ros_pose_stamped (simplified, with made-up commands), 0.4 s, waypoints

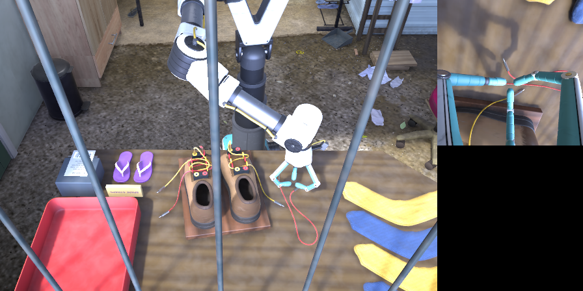R 568 20 833, 0 0 -100, 94 -34 0, 17, tips 0 -15 167, 12 7 167, -12 7 167. Base. Camera 1298 -304 1835, -69 8 -72, 14 99 -2
pose: {position: {x: 0.5679, y: 0.0196, z: 0.8326}, orientation: {x: 0.818, y: 0.576, z: 0.000, w: 0.001}}
gripper: {position: 0.0166}
thumb: {thumb_x: 0.0000, thumb_y: -0.0154, thumb_z: 0.1672}
index: {index_x: 0.0123, index_y: 0.0073, index_z: 0.1667}
middle: {middle_x: -0.0123, middle_y: 0.0074, middle_z: 0.1667}
base: {forward: 0.0000, left: 0.0000, turn_left: 0.000}

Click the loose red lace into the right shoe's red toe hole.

pose: {position: {x: 0.5673, y: 0.0204, z: 0.8213}, orientation: {x: 0.818, y: 0.576, z: 0.000, w: 0.001}}
gripper: {position: 0.0187}
thumb: {thumb_x: 0.0000, thumb_y: -0.0159, thumb_z: 0.1679}
index: {index_x: 0.0134, index_y: 0.0082, index_z: 0.1675}
middle: {middle_x: -0.0133, middle_y: 0.0084, middle_z: 0.1675}
base: {forward: -0.0001, left: 0.0000, turn_left: 0.000}
